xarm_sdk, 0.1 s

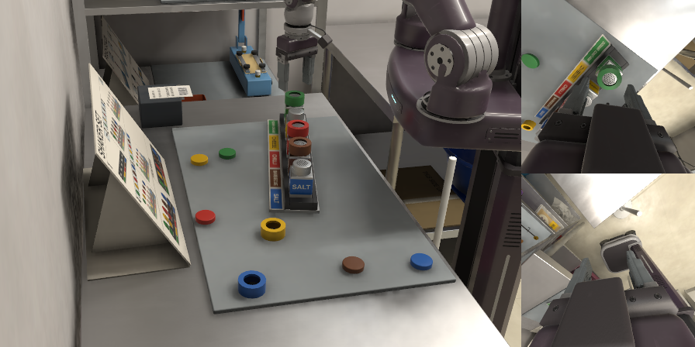R 8 -458 147, 1 1 -100, -98 17 -1, 66. L 358 -204 149, 0 -1 -100, -79 -61 1, 66. Base. Camera 372 1367 796, 4 -86 -51, -100 -6 2
right.set_servo_cartesian([7.8, -457.6, 147.4, -179.5, 0.6, -100.0])
right.set_gripper_position(595)
left.set_servo_cartesian([358.3, -204.1, 149.4, 179.5, -0.3, -52.2])
left.set_gripper_position(596)
base.move(0.0, 0.0, 0.0)

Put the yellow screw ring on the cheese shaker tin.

right.set_servo_cartesian([8.2, -457.1, 147.2, -179.5, 0.5, -100.0])
left.set_servo_cartesian([358.4, -203.7, 149.3, 179.4, -0.4, -52.2])
base.move(-2.3, 10.5, 3.2)
